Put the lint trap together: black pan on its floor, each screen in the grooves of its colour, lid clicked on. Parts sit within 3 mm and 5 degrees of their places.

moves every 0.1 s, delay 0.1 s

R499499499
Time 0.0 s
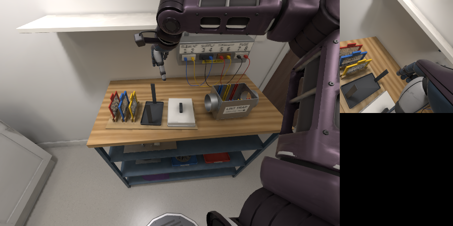C546 R486556355500600500466500594081t513490603i518589604m503590605r489590602l476588586e558512310

hold
Ri501500500r500491501l500498501
Rm501500500r500464495l502480506
Ri502500500m502500500r502446473l505455497
Rr502457456l506448473
Rr502480463l503468461
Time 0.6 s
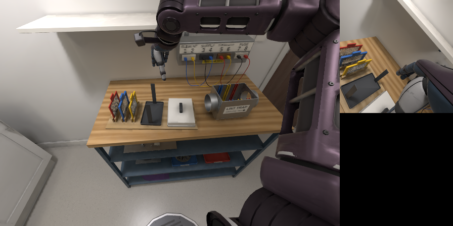C546 R486556355500600500466500594081t513490603i519589604m505590605r490543587l479554589e558512310

Rl501490471
Rl500500486
Rt500501500i500499500m500499500r500500495l501500495
R499501499t500512501i500485501m500488500
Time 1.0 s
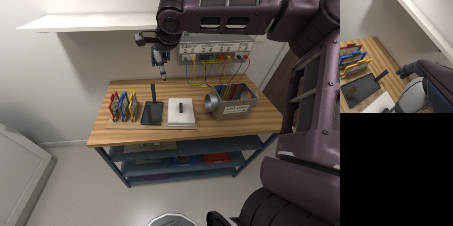C546 R486556355500600500466500594081t513489603i520589604m505590605r491533559l482532552e558512310

R498502499
Rt500514501i500487500m500488500
R498500499t500513500i500489500m500488500
Rt500513500i500488500m500488500
